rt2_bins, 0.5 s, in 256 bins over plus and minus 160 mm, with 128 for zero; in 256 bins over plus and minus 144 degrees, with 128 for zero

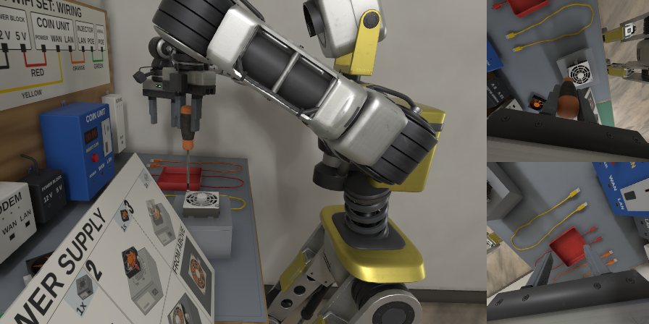R 475 -295 234, 0 0 -100, 94 -34 0, 59. L 367 -63 284, 1 1 -100, -87 50 0, 29. Base. Camera 263 622 447, -4 -94 -34, -100 2 6

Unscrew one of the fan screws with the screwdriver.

0 128 128 128 128 128 128 117 128 127 128 128 128 71 255 128 128 128
